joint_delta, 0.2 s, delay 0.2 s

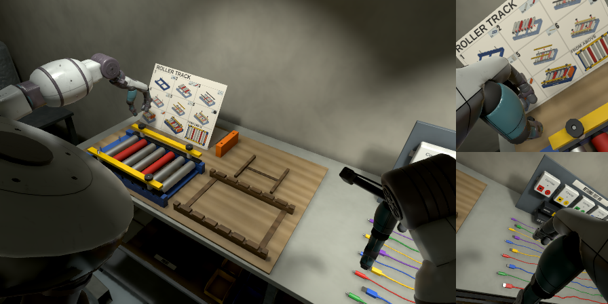R joints 105 59 -45 126 -111 102 -126, 635 -256 320, 0 0 -100, 100 0 0, 119, tips 21 -14 152, 30 130 154, 6 130 155. L joints 91 87 -56 78 87 -58 1, 684 788 157, 0 -1 -100, -98 -17 0, 35, tips 21 -30 153, 30 -86 154, 5 -86 155. Torso joints 412. Base. Camera 128 -288 795, 59 55 -59, 72 -70 6

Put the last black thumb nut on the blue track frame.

R499500500500499499500500t500500500 L532486464514353474741499t500500500i500499500m500500500 B500500500
